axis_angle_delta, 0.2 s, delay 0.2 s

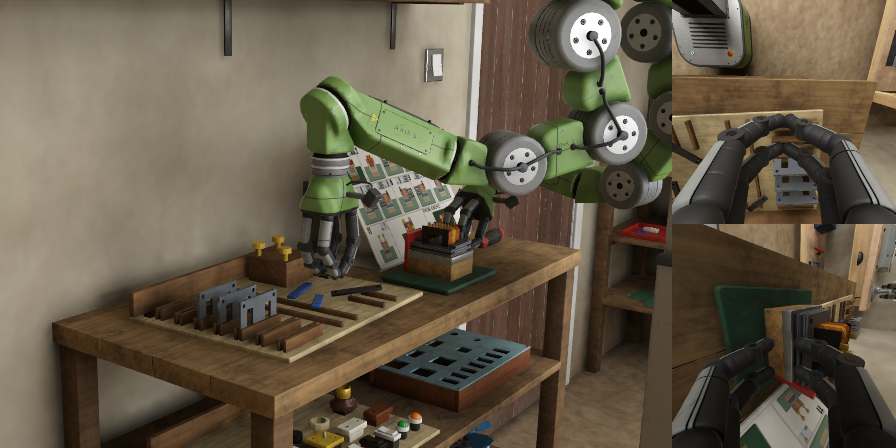R 411 -46 65, 0 76 -65, 0 65 76, 21, tips 19 -19 147, 18 19 146, -18 18 147, -18 -19 146. L 332 496 136, -1 0 -100, 0 100 0, 0, tips 18 7 146, 18 -6 146, -18 -7 146, -18 6 146. Base. Camera -532 1642 536, 58 -78 -22, -80 -60 2

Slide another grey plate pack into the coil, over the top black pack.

right position: 0.1 0.2 0.0; rotation: 0.64 -0.76 -0.07 0.1; gripper: 2.1; index: 0.0 0.1 -0.1; middle: 0.0 0.1 0.0; ring: 0.0 -0.1 0.0
left position: 0.0 0.0 0.0; thumb: 0.0 -0.3 -0.1; index: 0.0 0.3 -0.1; middle: 0.0 0.3 -0.2; ring: 0.0 -0.3 -0.2
base: 0.0 0.0 0.0
